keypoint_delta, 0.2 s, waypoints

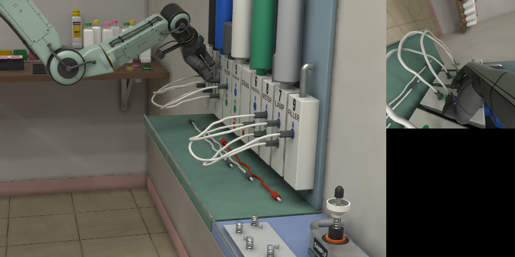R 61 386 1982, 61 79 1, -12 9 99, 10, tips 22 36 129, 24 78 131, 8 52 89, -13 48 79. Camera 552, 0 26 96, 100 -2 0

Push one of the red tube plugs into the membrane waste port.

R499497501501498486498501512t500490500i499509500m500500501r500500500
